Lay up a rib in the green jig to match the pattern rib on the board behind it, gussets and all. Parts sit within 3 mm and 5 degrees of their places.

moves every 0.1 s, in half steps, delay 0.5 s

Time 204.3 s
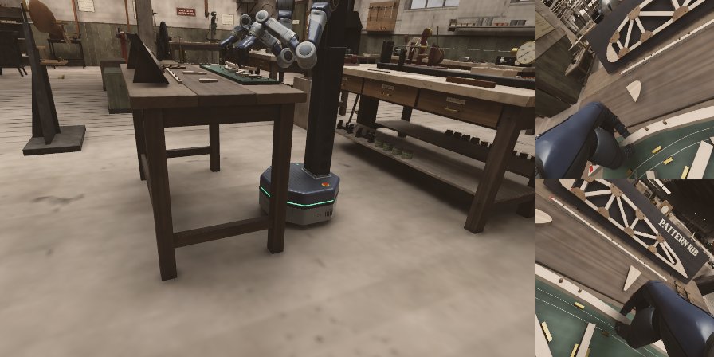C524 R438533737500600499403500475002t515534624i516557625m507545562r490542556l478542551e526526744 L467533666500600500576500565002t514467624i516444626m506455563r490457556l478458551e543517637

hold
hold
hold
R498504498500502500500 L494504498500502500500
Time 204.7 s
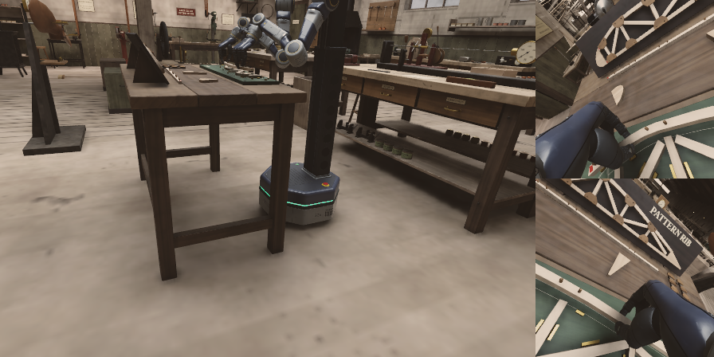C524 R436535751500600500403500476002t515534624i516557625m507545562r490542556l478542551e522527748 L464535680500600500577500564002t515467624i516444626m506455563r490457556l478458551e532515643

R494510498 L490508496
R496512498 L494512496
R500512500e508500506 L498514498
R508510502e513502515 L506512502
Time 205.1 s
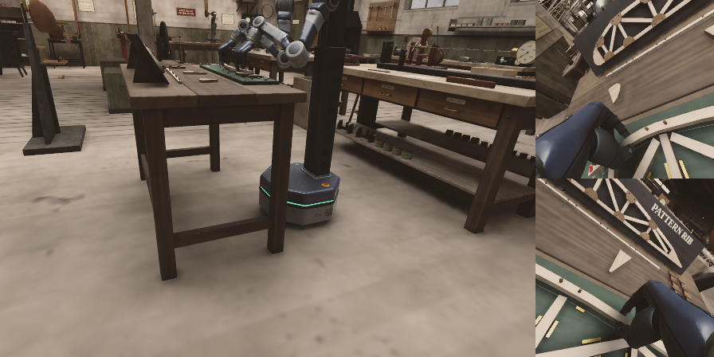C524 R436538752500600500403500476002t515534624i516557625m507545562r490542556l478542551e524528751 L464538681500600500577500564002t515467624i516444626m506455563r490457556l478458551e533516644

R512508504 L512508504
R510510504 L510510504t506477491i503520491
R506512502 L504512502
R502508500 L502510500
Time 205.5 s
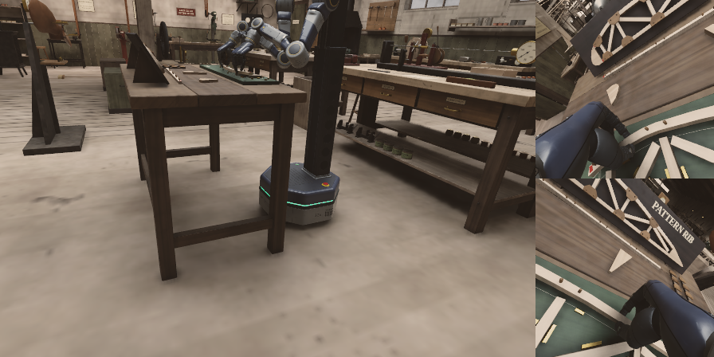C524 R434540751500600500403500477002t515534624i516557625m507545562r490542556l478542551e524528752 L462540680500600500578500563002t515467624i516444626m506455563r490457556l478458551e534516643

Li498523489
hold
hold
Lt506478492i503520491
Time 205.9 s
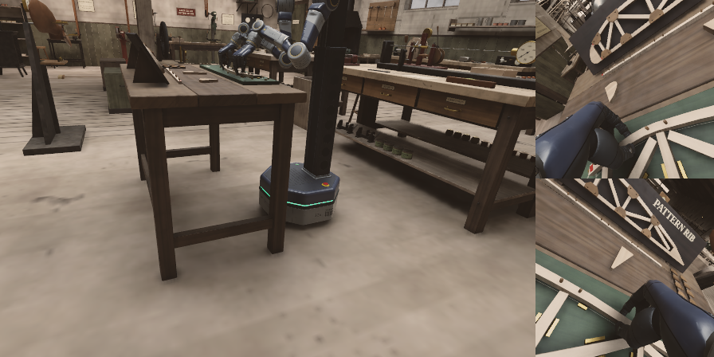C524 R436543752500600500403500477002t515534624i516557625m507545562r490542556l478542551e527529755 L463543680500600500578500563002t517467624i521444626m506455563r490457556l478458551e536518644

hold
R504500500 Li502521491
R506500498 L502498502i495523489
hold
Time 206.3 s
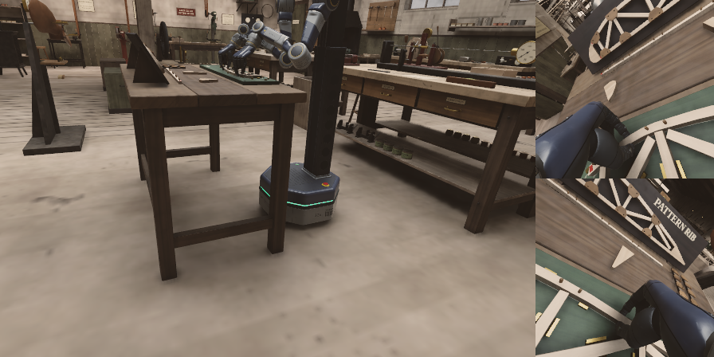C524 R436544752500600500403500477002t515534624i516557625m507545562r490542556l478542551e528529756 L463544681500600500578500563002t515467624i516444626m506455563r490457556l478458551e536518644

Lt506478491i503520491
hold
hold
Rt501510497i502490496 Lt503488497i501510497
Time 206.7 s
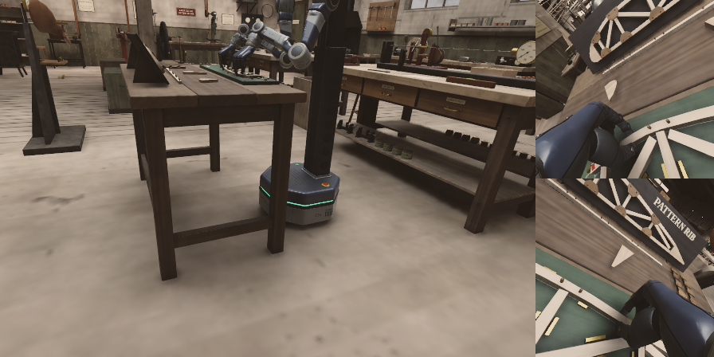C524 R436544752500600500403500477002t515534623i516557625m507545562r490542556l478542551e528529756 L463544680500600500577500563002t518467624i520444626m506455563r490457556l478458551e537518644

Rt500499500i500499500 Lt499500500i499500500
Rt500498500i500501500 Lt500502500i500499500
Rt500497500i500502500 Lt500503500i500498500
Rt500497500i500503500 Lt500503500i499497500
Rt500497500i499503500 Lt500505500i499492499m500500502r500501502l500501501
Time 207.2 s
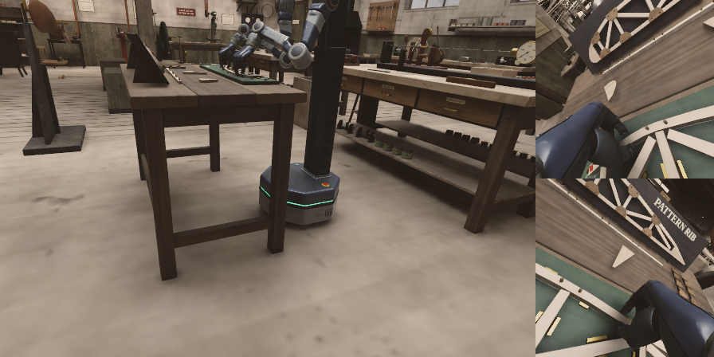C524 R436544752500600500403500477002t515534623i516558625m507545562r490542556l478542551e528529755 L463544680500600500578500563002t516467624i516444626m506455563r490457556l478458551e537518644

Rt500499500i499503500m500500501r500500501 Lt499503500m500501505r500504504l501503503
Rt500499500i499503500m500500502r500498503l500500503 Lt499500500i500495500m500501504r500501505l501502506
Rm500500506r500498506l501498505 Lm500501507r500501503l501501504
Ri500502500m500499505r500499504l500499503 Lm500499504r500499505l500500502
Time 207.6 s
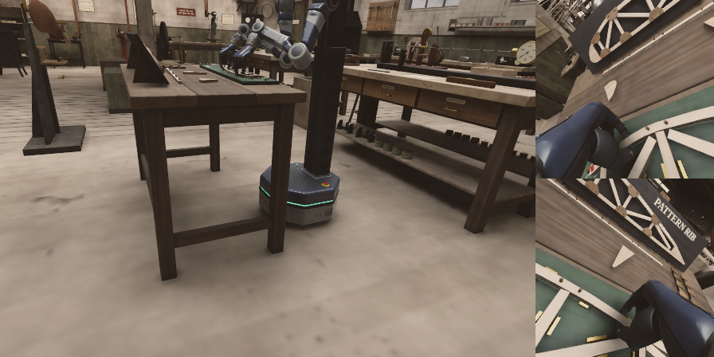C524 R436544752500600500403500477006t515531624i516560625m507545562r490542556l478542551e528529755 L463544680500600500578500563007t516470624i516442626m506455563r490457556l478458551e537518644

R502486498t500499501i500501500m499498508l501498504e492500496 L500484500m500499504l500500502
R502462496m499499505r500500502e475498479 L500460498m500500502
R489450482m500500505l501499503e456486440 L487446479500504500500m500500502r500500502
R464452455500498500500t500499500r500500502e440470406 L464452449500506500500m500500502l500500502
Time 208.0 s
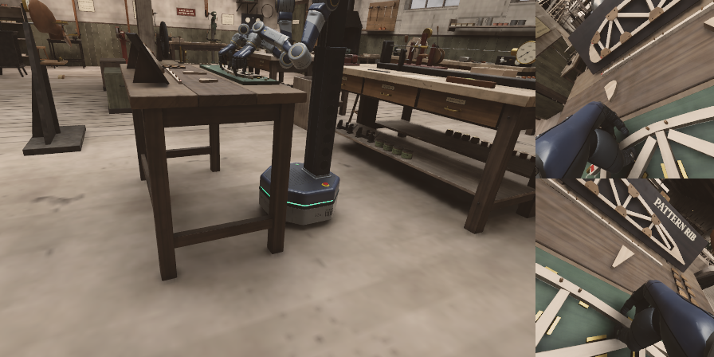C524 R436544752500600500403500477010t515530624i515564625m507545564r490541558l478542553e528529755 L463544680500600500578500563013t515473624i515434625m506456567r490459560l479460555e537518644

R443464428500496500500i500501500m500500502r500500502l500500502e436460401 L445468422500510500500t500501500i499500500m500500502
R429482411500494502500r500500502e445458420 L436486407500512500500r500501501
R428494405500494502500t500499500r500500502 L432494403500512500500t500502500i500499500
R428498405500494502500t500499500 L432498401500512500500t500501500l501501501
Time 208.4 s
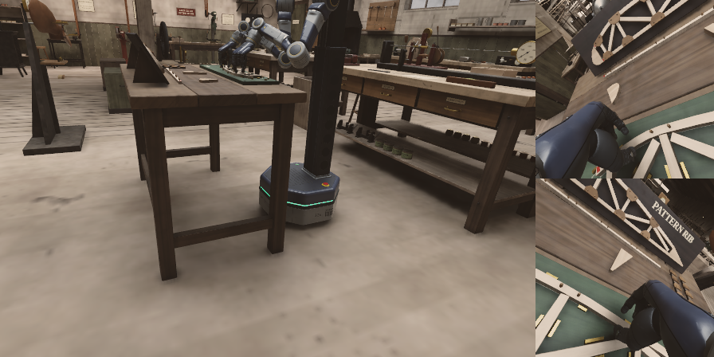C524 R436540752500600500403500476011t515528624i515566626m506543571r490541562l479539557e526528754 L463540680500600500578500563012t515472624i515434626m506456572r490459564l478460557e535517644

R428498407500494502500t500498500i499501500 L430498401500512502500t500501500i500499500e491468466
R428500405498494502500t500499500 L430498403500512502500e485462467
R428502405498494502500t500499500i500502500 L430498401500512502500t500501500i499499500e479460475
R428502405500494502500 L430500401500512502500i500499500e473458481
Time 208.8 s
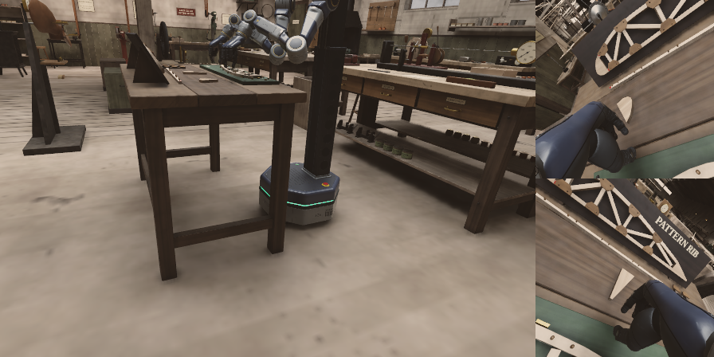C524 R422533735500600500404500473012t515528624i516566626m506544574r490540565l478539559e513521734 L450533662500600500582500557013t515473624i515434626m507456574r490460566l478460559e532511636

R430502405500496502500t500499500 L430500403500512502500t500502500i500498500
R430502405498496500500 L430498405498512502500
R439502416498494500500t500499500i499501500 L437498415498510502500
R453500432498496502500 L451498434500508502500
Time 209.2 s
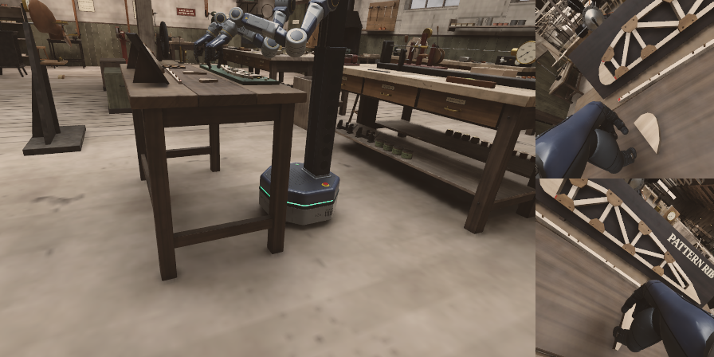C524 R406533715500600500405500469014t515526624i515567626m506544574r490540566l478539560e502511724 L434533641501600500587499549014t515474624i515433626m507456574r490460566l479461560e530504629

R468502451498498502500 L468498455500506502500
R483502467496498502500 L481498471498504502500
R495502482 L491498486
hold
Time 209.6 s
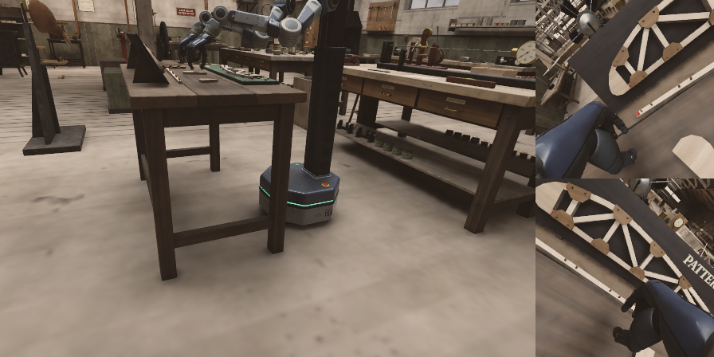C524 R389532694501600501406501465015t515525624i516568626m506544574r490540566l478539560e489500719 L419533619501600500591499541017t515475624i515431626m507456574r490460566l479461560e522494626

R502500500
R504500500500500500500 L502500504
hold
R502500500
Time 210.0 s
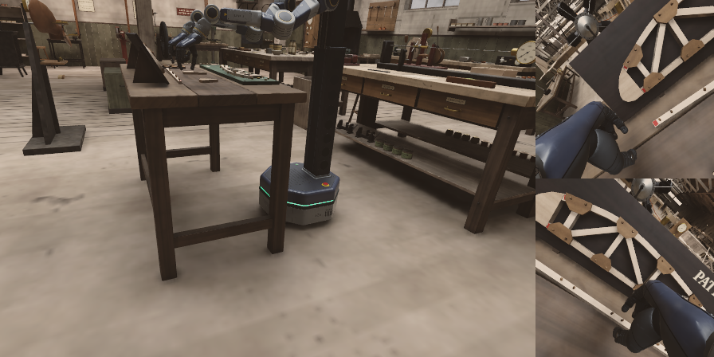C524 R382533685500600501407500463016t515525624i515569626m506544574r490540566l478539560e480492719 L412533610501600501593499537017t514476624i515431626m507456574r490460566l479461560e515487628

R502500502
hold
hold
L502498504
hold
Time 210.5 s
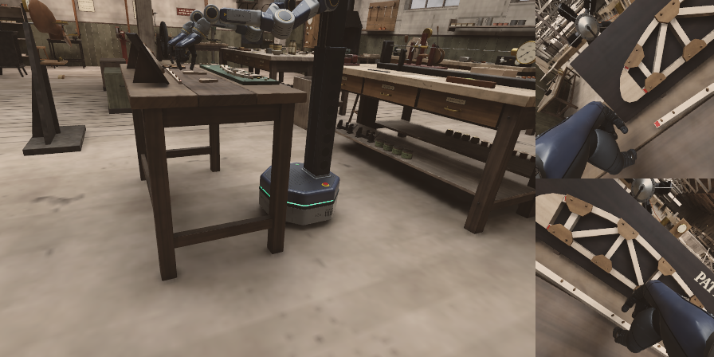C524 R382533684500600500407500463016t515525624i515569626m506544574r490540566l478539560e480491719 L411533610500600500593500537017t514476624i515431626m507456574r490460566l479461560e514486628

hold
hold
B500497500
B501487500
B501474500
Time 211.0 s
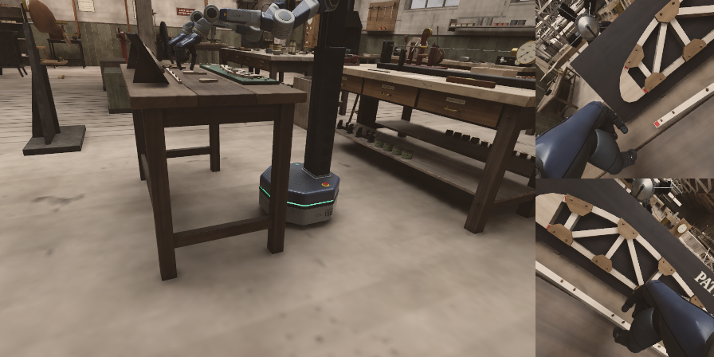C524 R382533684500600500407500463016t515525624i515569626m506544574r490540566l478539560e480491719 L411533610500600500593500537017t514476624i515431626m507456574r490460566l479461560e514486628

B502461499
B503450499
B503442499
B503439499
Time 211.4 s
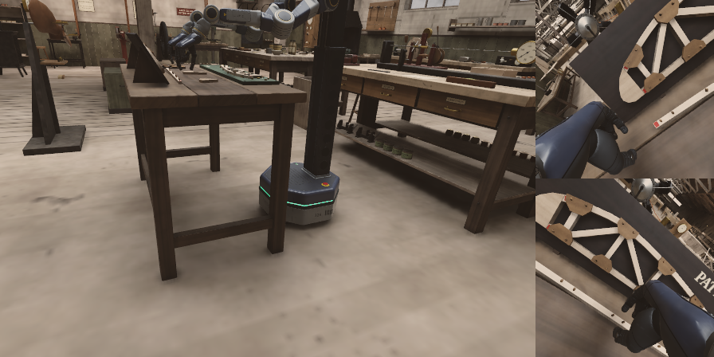C524 R382533685500600500407500463016t515525624i515569626m506544574r490540566l478539560e480491719 L411533610500600500593500537017t514476624i515431626m507456574r490460566l479461560e514486629

B503439499
B503442499
B502448499
B502458499
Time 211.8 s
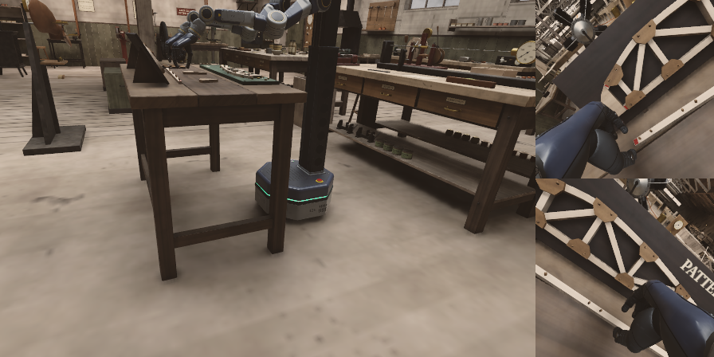C524 R373533702500600500407500463016t515525624i515569626m506544574r490540566l478539560e472491733 L402533627500600500593500537017t514476624i515431626m507456574r490460566l479461560e506486643

B502469499
B501483500
hold
hold
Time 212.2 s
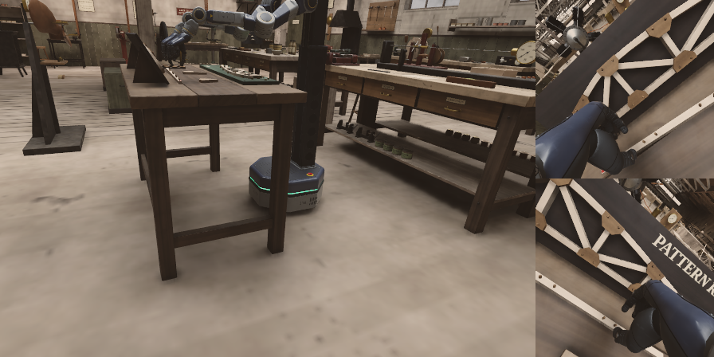C524 R361533726500600500407500464016t515525624i515569626m506544574r490540566l478539560e460491757 L390533651500600500593500537017t514476624i515431626m507456574r490460566l479461560e494486666

hold
hold
hold
hold
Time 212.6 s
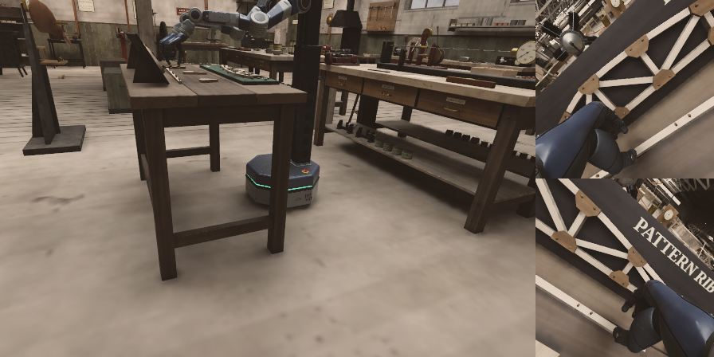C524 R355533737500600499407500464016t515525624i515569626m506544574r490540566l478539560e454491770 L384533662501600499593500536017t515476624i515431626m507456574r490460566l479461560e487486679

hold
hold
hold
hold
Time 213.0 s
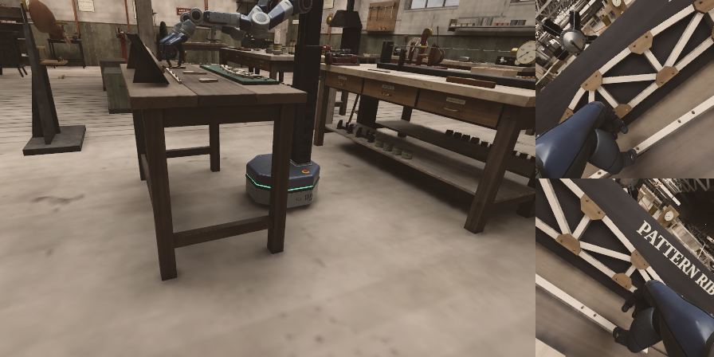C524 R357533735500600500407500464016t515525624i515569626m506544574r490540566l478539560e454491769 L385533660500600500593500537017t515476624i515431626m507456574r490460566l479461560e488486679

R502518498 L504518498
R504540494 L506540494
R504554490 L508552492
R504554488500498500500 L508554490
